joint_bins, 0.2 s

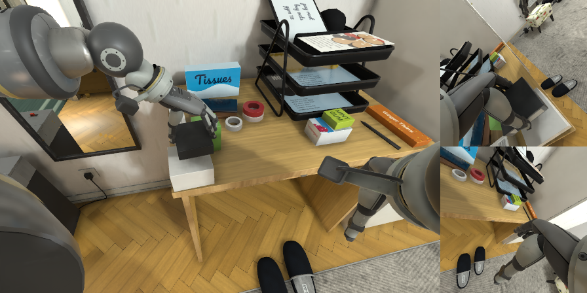R joints 124 33 -76 140 -124 109 -84, 577 -44 896, 0 0 -100, 100 0 0, 81, tips 13 -10 103, 18 89 104, 3 90 105, -11 90 102, -24 88 86. L joints 5 92 37 132 91 -54 0, 582 266 871, -2 2 -100, -73 69 3, 72, tips 14 1 105, 18 -86 105, 3 -82 105, -10 -81 102, -24 -80 89. Torso joints 78. Camera 351 45 1157, 59 38 -71, 55 -84 0

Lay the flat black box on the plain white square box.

129 128 128 129 129 129 129 255 128 128 128 128 128 128 128 128 128 128 128 128 128 128 128 127 113 125 132 120 123 122 180 128 128 128 128 128 128 128 128 128 128 128 128 128 128 128 128
